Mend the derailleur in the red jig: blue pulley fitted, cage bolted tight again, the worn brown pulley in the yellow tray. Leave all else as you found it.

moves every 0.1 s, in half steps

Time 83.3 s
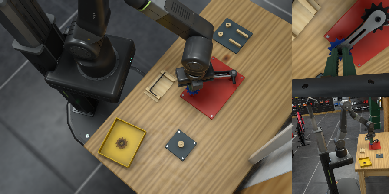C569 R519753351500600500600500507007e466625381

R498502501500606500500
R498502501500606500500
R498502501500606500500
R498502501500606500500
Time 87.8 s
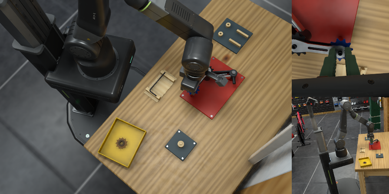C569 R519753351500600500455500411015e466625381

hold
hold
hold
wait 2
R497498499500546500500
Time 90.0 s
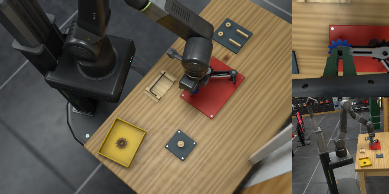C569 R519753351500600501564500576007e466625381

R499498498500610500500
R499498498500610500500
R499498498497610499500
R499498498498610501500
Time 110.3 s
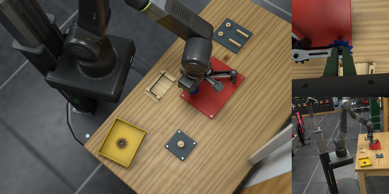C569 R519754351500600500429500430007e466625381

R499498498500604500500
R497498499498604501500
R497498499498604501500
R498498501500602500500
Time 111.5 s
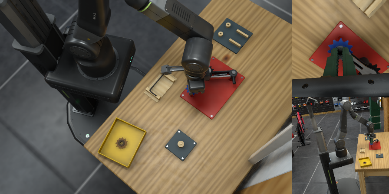C569 R519754351500600500501500600007e466625381

R499498498500602500500
R499498498499602498500
R497498499500596500510
R497498499500560500508
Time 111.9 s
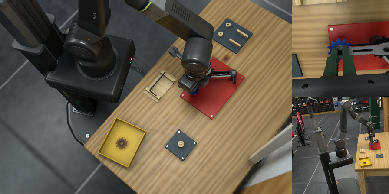C569 R519754351500600501570500572007e466625381

R497498499500522500500
hold
hold
hold
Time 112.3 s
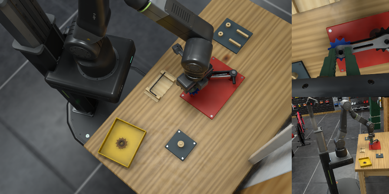C569 R519753350500600501576500564015e466625381

hold
hold
R502486504
R507472510
R522478529
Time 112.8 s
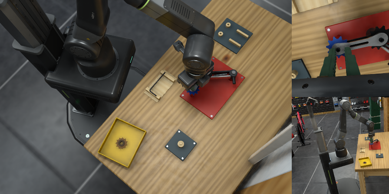C569 R520750352500600500576500565015e464624382

R539492549
R550498557
R548500556
R533506541500500500500
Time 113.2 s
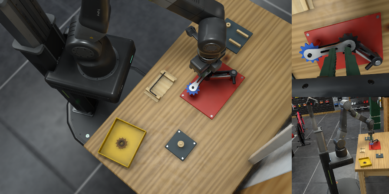C569 R530750364500600500576500565015e468626386

R517508525
R507506510
R502500504
hold
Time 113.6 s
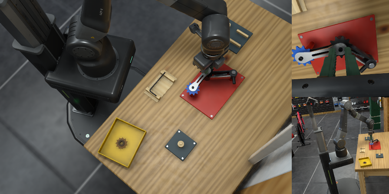C569 R532751366500600500576500565015e471626387

hold
hold
hold
R497500499
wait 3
R498508501
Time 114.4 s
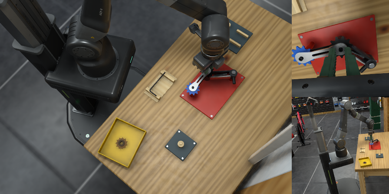C569 R532751366500600500576500565015e471626387

R498516501500500500485
R498512501
hold
hold
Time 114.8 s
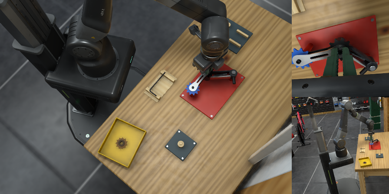C569 R532753366500600500576500565007e472627387

hold
hold
R498500501500538500500
R498500501500578500500
R498500501500590500500
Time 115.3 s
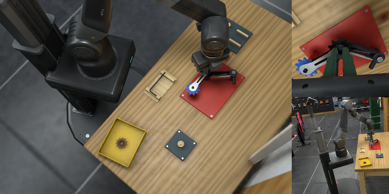C569 R532753366500600500595500532007e472627387

R498500501500590500500
R498500501500592500500
R498500501500592500500
R498500501500592500500
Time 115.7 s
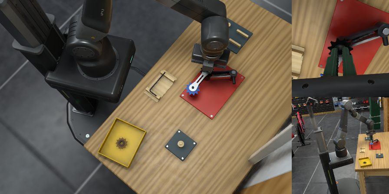C569 R532753366500600500593500464007e472627387

R498500501500592500500
R498500501500590500500
R500500500500590500500
R500500500499592498500
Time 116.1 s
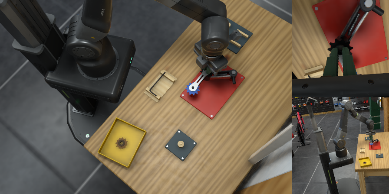C569 R532753366500600500548501413007e473627387

R499500498499586498510
R497498499500554500507
hold
hold
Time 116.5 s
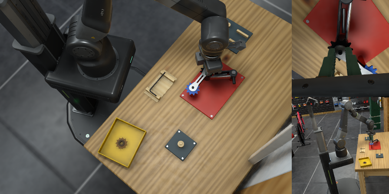C569 R532753366500600500518500402017e472627387

hold
R500500500
hold
hold
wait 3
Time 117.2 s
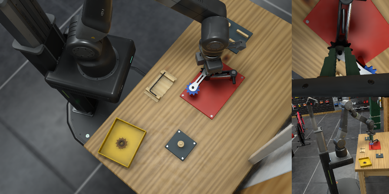C569 R532753366500600500518500402014e472627387

R498496501500456500500
R498496501500410500500
R497496499500394500500
R497494499500394500500
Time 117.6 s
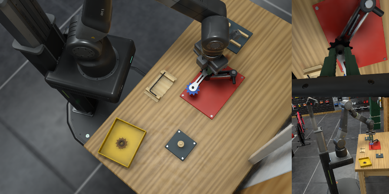C569 R532753366500600500566500425014e472627387

R498494501500394500500
R498494501502394499500
R500494500502394499500
R499494498500392500500
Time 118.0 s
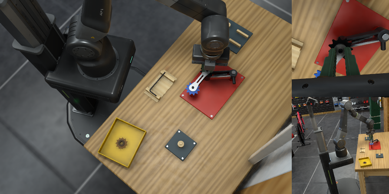C569 R532752366500600500600500496014e471627387

R498496501500392500500
R498496501500394500500
R498494501500394500500
R497494499500394500500
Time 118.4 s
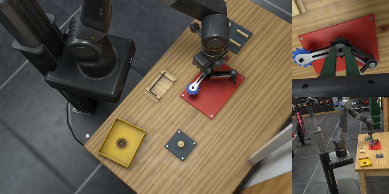C569 R532751366500600500572500570014e471626387

R497496499500394500500
R497494499500400500500
R498486501496434500500
R493478499489470501500
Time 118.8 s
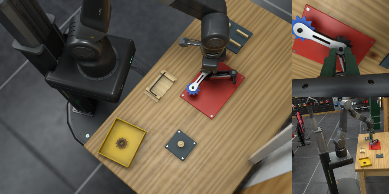C569 R532749366500600499512501599014e469626388

R474480498484482504500
R455488496479480504500
R440496498478478505500
R431500498477476508500
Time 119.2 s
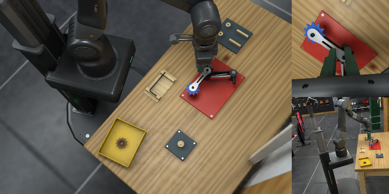C569 R523747366498599484496516599014e462623390

R428502497475476509500
R431502498476478510500
R431502498477478512500
R430504496477478512500
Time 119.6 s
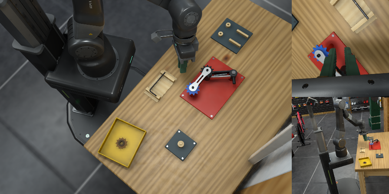C569 R508747365495594466477532592014e454621393

R428504497475478513500
R428504497476478515500
R436510498477478517500
R443518498477480517500
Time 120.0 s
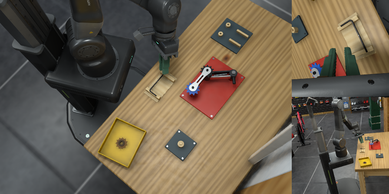C569 R493748365493585448458544579014e450621395

R458530502477480517500
R471540504478480518500
R482550505481482519500
R489554506482486516500
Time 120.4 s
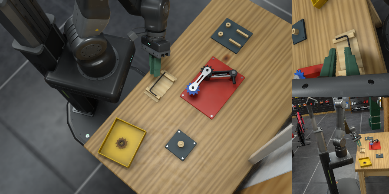C569 R486757365491574433440550563014e467626406

R495548503488492511500
R498538501496496505500
R497520499
R497506499
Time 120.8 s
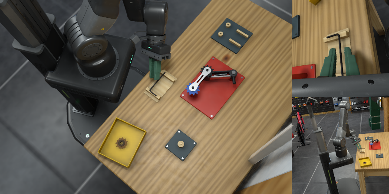C569 R485765366490569428435550557014e482635414

hold
hold
R504508495500498500500
R510516493
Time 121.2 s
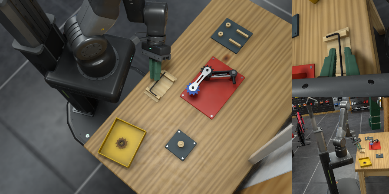C569 R486766365491569428435550557014e483635414

R511520490
R507518492
R503510496
hold
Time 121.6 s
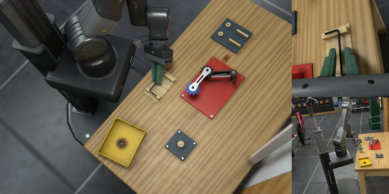C569 R488769364491569428435550557014e489639413

hold
R499500498501500502486
hold
hold
hold
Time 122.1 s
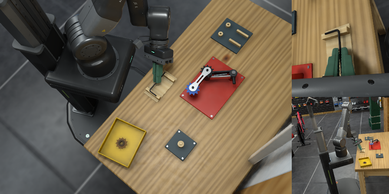C569 R488770364490569429434549557003e489639413

hold
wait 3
R497488499499496503500
R496476500498492505500
R490470498499484512500
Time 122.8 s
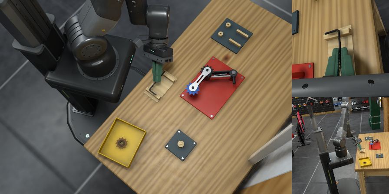C569 R487767364491569428432548555003e486637413

R487468498499478519500
R486468498496474522500
R486466498495474525500
R487466498495474525500
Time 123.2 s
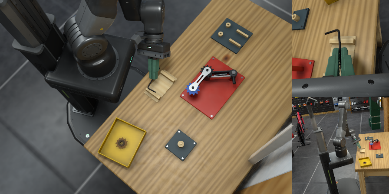C569 R485760364494566425416537539003e476631412

R487466496495474525500
R487464496495474525500
R488466495495474525500
R495468494495474525500
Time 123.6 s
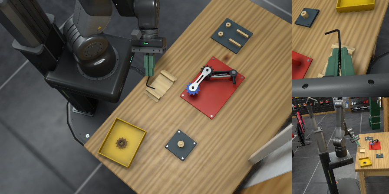C569 R482752363497563422404520520003e466627410

R497472495493476526500
R501474493494476528500
R505476493494476528500
R507480492493476526500
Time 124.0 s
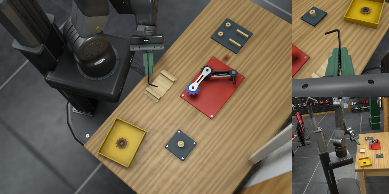C569 R482747362499559419400500501003e460624407

R512484494493476526500
R517486493494476528500
R520488492492476529500
R523490492492478527500
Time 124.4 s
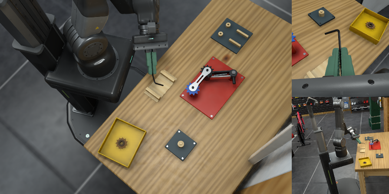C569 R486743361502555417404478483003e460624406

R528492492492478527500
R529494491492478529500
R530494493492478529500
R530494493492478529500
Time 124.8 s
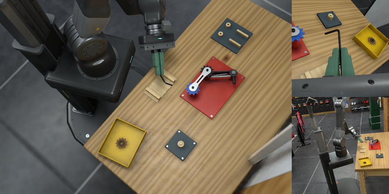C569 R492742359504551414415457470003e464625406

R530492493492480529500
R533492494492480529500
R533492494492480529500
R533492494491480530500
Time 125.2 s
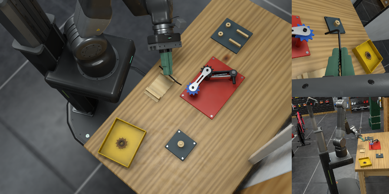C569 R499740358507547412432437461003e468627406

R536494495491480530500
R536496495491480530500
R533498494491482530500
R524502494490484528500
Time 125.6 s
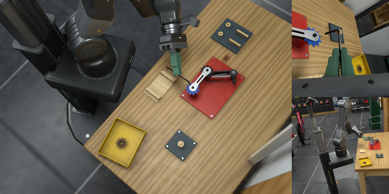C569 R507739357509543410455421458003e473629405

R514508497491484525500
R506514499494488519500
R501516497498492513500
R499510498
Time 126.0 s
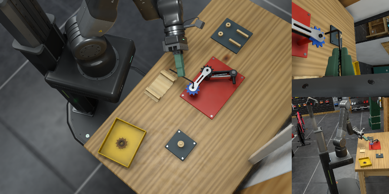C569 R509742356511540409472413459003e479632407

hold
hold
hold
R497502499498500501500
R498504501
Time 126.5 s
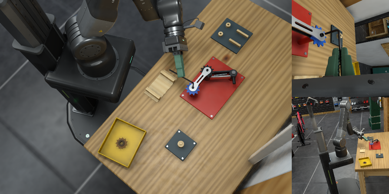C569 R509743356511539409472413459003e480632407

R498506501
R499506498
R499504498
R498504501
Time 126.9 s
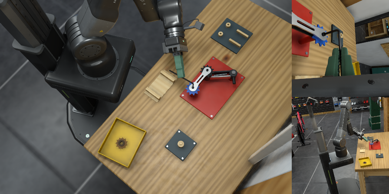C569 R509744356511539409473413459003e482633408

R498504501
R499504498
hold
R497502499
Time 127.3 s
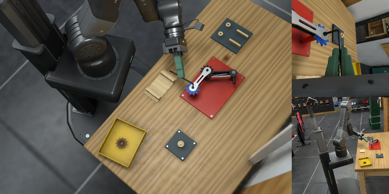C569 R509745356511539409473413459003e483634408

hold
hold
hold
R501500502499510503500
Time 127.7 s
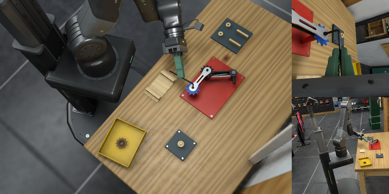C569 R509745356511539409472413460003e483634408

R505500504499522503500
R506500508498528501500
R509500509500532500500
R509500509500534500500
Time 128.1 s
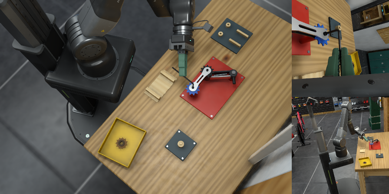C569 R511745358492538408466412467003e487637411

R510500506500532500500
R511500508500532500500
R513500507501532497500
R514500506501532497500
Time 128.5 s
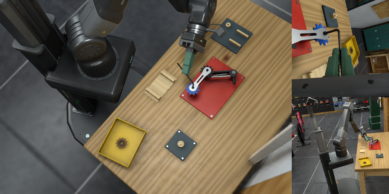C569 R513745360468538413459412477003e493641410

R514500506499532498500
R515500503499532498500
R517500502499530498500
R517500502499530498500
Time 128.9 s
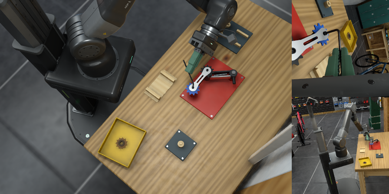C569 R515745361447538424455412488003e499645407

R519500501499532498500
R520500499499532498500
R520500499499532498500
R521500496498530496500
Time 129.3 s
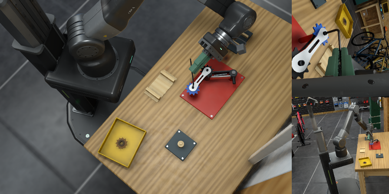C569 R518745362429537441454411500003e506650402

R521500496498530496500
R521500493499530498500
R520500492499528498500
R516500492498516496500
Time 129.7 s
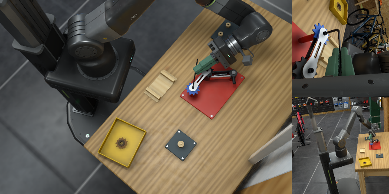C569 R521745362416537460455411511003e511655396

hold
hold
R501500497500494500500
R495498498500488500500
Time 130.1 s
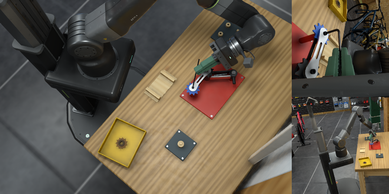C569 R521745361416537461455411512003e511655395

R488498499500478500500
R487498500500470500500
R488492499499478498500
R492484497501490497500
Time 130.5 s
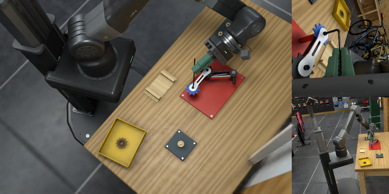C569 R520745362423537448454411505003e507651400

R492478497504488495500
R492480502506482495500
R497484511506474495500
R504490516506468495500
